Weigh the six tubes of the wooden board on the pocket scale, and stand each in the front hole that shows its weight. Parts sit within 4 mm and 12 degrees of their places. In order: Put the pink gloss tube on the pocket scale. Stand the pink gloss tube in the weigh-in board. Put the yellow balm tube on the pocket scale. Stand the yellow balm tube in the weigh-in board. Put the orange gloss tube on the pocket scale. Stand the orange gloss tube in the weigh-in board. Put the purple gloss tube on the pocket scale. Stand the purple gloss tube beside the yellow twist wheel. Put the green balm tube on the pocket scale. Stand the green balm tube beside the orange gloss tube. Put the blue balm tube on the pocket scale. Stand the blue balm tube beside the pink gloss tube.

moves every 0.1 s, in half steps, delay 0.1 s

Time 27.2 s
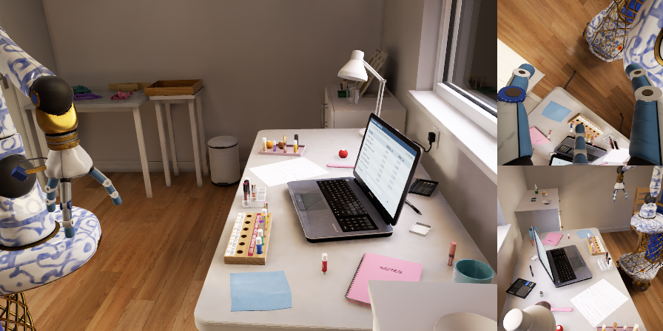C521 R405596448500600501486499599142t500418647i571541647m429541647e342507492

hold
R500500500500510500500t500506500i495497500m505497500
R500500500498524501500t500512500i490494500m510494500
R500500500498534501500i490494500m510494500
R500500500500536500500t500509499i491495499m509495499
R500500500500526500500t500506500i491495500m509495500
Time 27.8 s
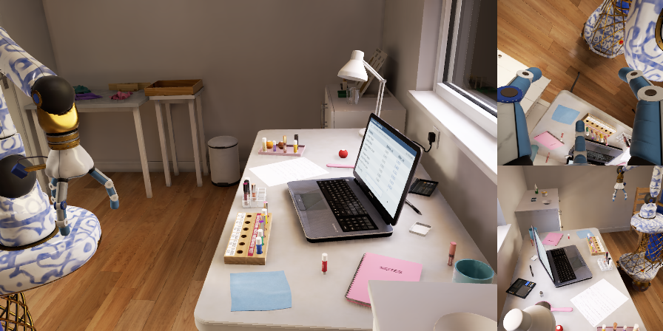C521 R405596448500600500502500600127t500429647i562536647m438536647e342507492

R500498500500512500500t500505500i490495500m510495500
Rt500506500i490494500m510494500
R500500500t500507500i490494500m510494500
Rt500508500i490494500m510494500
Rt500508500i490494500m510494500
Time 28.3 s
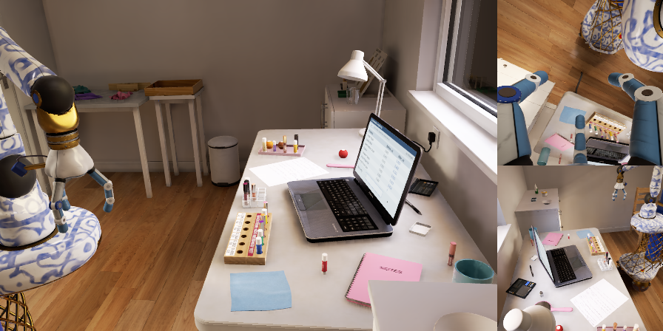C521 R405596448500600500514500599097t500439647i547527647m453527647e342507492

Rt500508500i490494500m510494500
R500496500t500508500i490494500m510494500
R500486500t500509500i489494500m511494500e500486500
R500470500t500509500i489494500m511494500e500470500
R500458500t500512500i489494500m511494500e499460502
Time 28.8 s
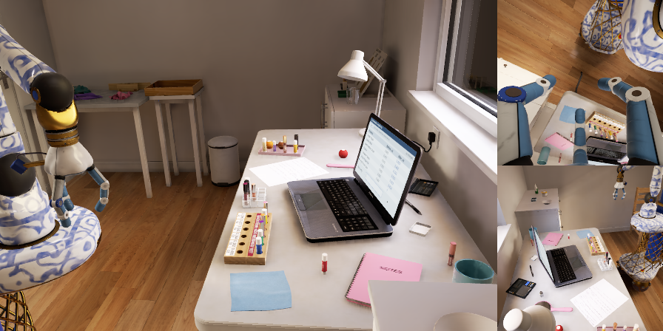C521 R405594448500600500514500599066t500452647i532519647m468519647e342506492

R500450500t500512500i489494500m511494500e498460501
R500452500t500512500i495497500m505497500e498460501
R500458500t500512500i495497500m505497500e500460500
R500462500t500512500e500460500
R500462500t500505498i491495497m509495497e500460500
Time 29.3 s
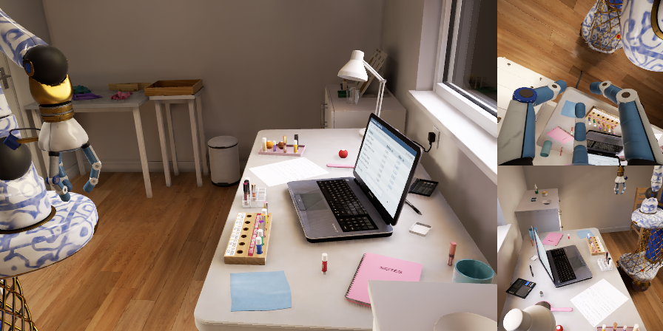C521 R405581448500600500514500599037t500470647i521512647m479512647e342495493

R500468500t500501500i499499500m501499500e502460499
R500482500t500502499i498499499m502499499e505468497
Rt500511497i491494495m509494495
Rt500501500i502501500m498501500
Rt500501500i499500500m501500500
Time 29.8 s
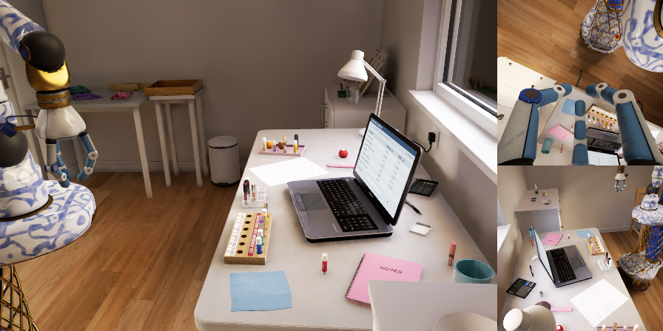C521 R405576448500600500514500599019t500479645i514508644m486508644e342486492

Rt500497502i507504503m493504503
hold
B501501500
B503505499
B506510497
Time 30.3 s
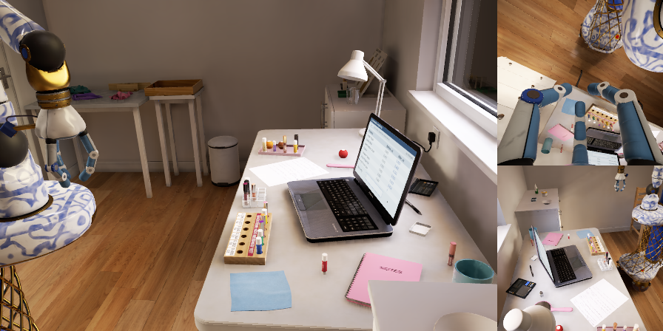C521 R405576448500600500514500599029t500477646i519511646m481511646e342487493

R501498502 B509515496
B512520496
B516526494
B519530493
B521534492
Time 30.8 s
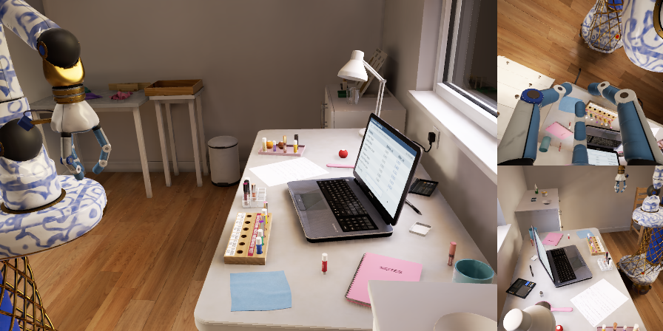C521 R410576459500600500516500599029t500477646i519511646m481511646e347487503

B523538491
B526543490
B528546490
B530549489
B533552488
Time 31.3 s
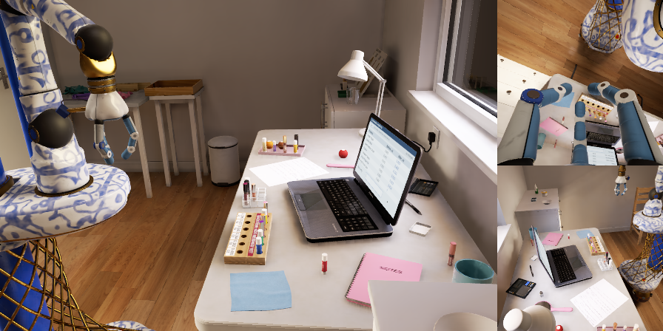C521 R420576480500600500520500598029t500477646i519511646m481511646e358487525

B534554487
B535557486
B536559486
B538560486
B538561486
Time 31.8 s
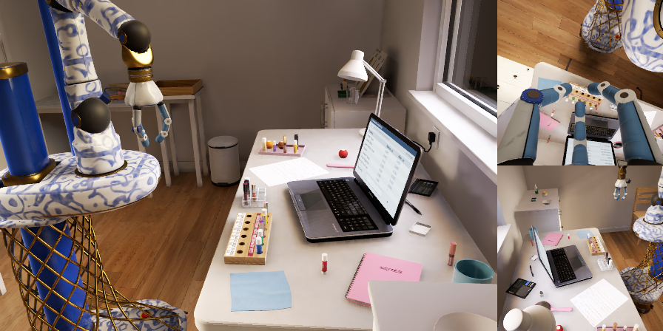C521 R434576509500600500525500597029t500477646i519511646m481511646e374487557

B538562486
B539562486
B538561486
B537560486
B537560486
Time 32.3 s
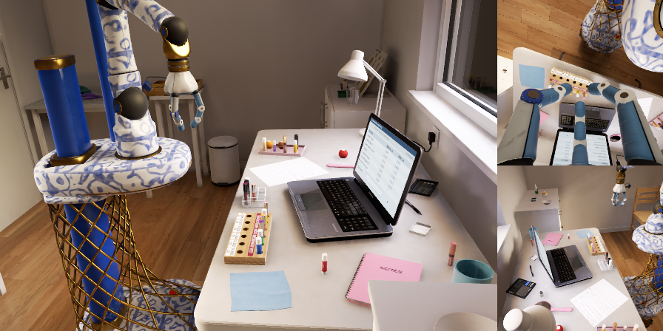C521 R452576540500600500530500595029t500477646i519511646m481511646e395487590

B536558486
B535555487
B533552488
B531551488
B529548489
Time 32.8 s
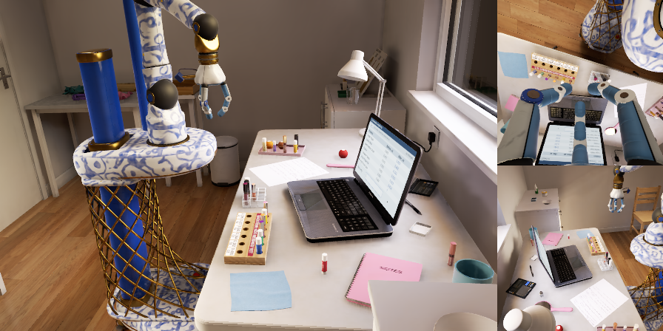C521 R470576566500600500535500594029t500477646i519511646m481511646e416487620

B527544490
B525540491
B522536491
B520532492
B517527494
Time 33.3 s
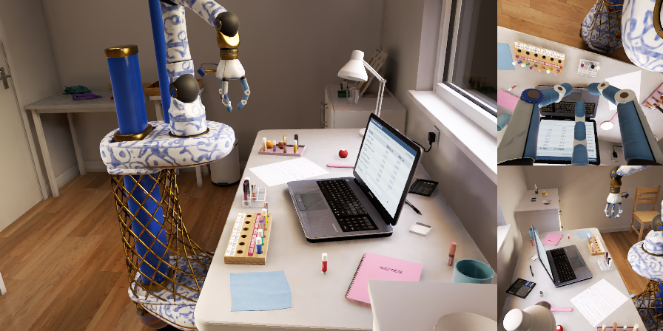C521 R483576585500600500538500592029t500477646i519511646m481511646e432487642

B514522495
B510517496
B507512497
B504507498
B503503500
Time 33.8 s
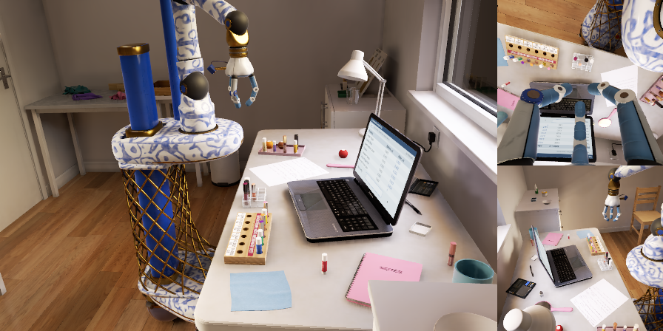C521 R490576594500600500540500592029t500477646i519511646m481511646e440487653

B507503500
B515506500
B525509501
B532511501
B537512500
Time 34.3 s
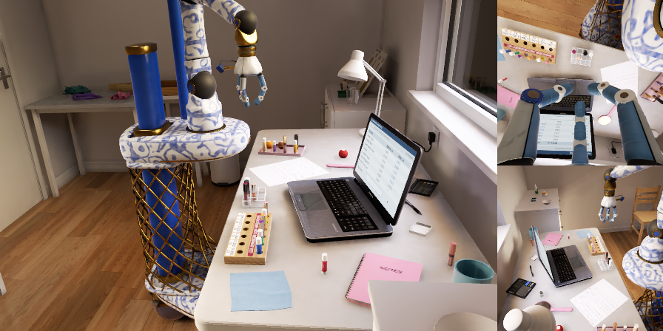C521 R498576596500600500540500592029t500477646i519511646m481511646e447487655

B540514500
B541515501
B539514501
B534511500
B527509500
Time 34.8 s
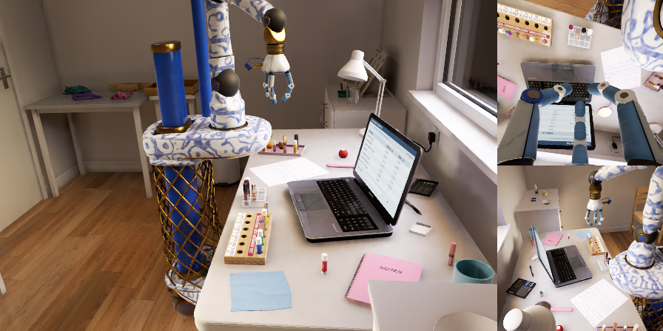C521 R521576601500600500539500592029t500477646i519511646m481511646e469487660

B518507500
B509503500
hold
hold
hold
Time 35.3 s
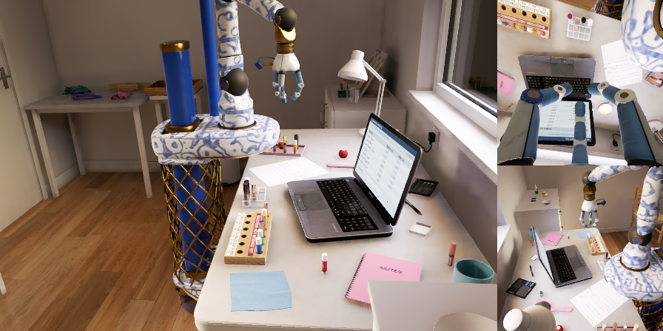C521 R527576602500600500539500592029t500477646i519511646m481511646e478487661

hold
B505499500
B514496500
B522494500
B524494500
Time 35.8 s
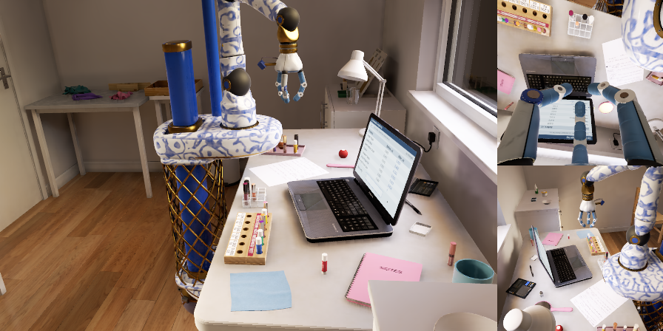C521 R531576601500600500539500592029t500477646i519511646m481511646e481487660

B517496500
hold
hold
hold
hold
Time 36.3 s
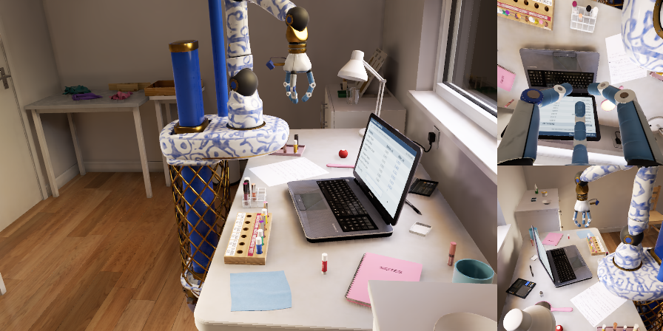C521 R537576598500600500539500592029t500477646i519511646m481511646e488487658

hold
hold
R486514486500502500500
R473532471500504500500
R459546457500506500500
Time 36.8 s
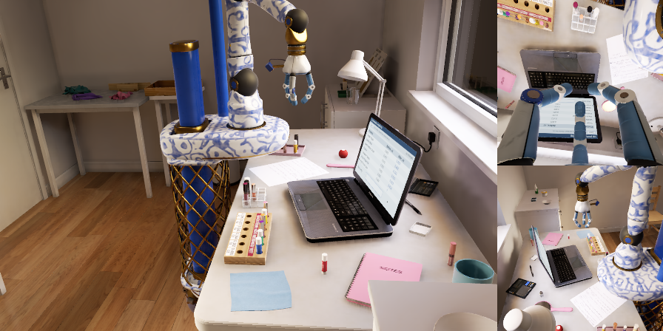C521 R535578596500600500540500592029t500477646i519511646m481511646e488487657

R447554449500508500500
R443560443500510500500
R441564441498510500500
R441564441498510500500
R441564441498510500500
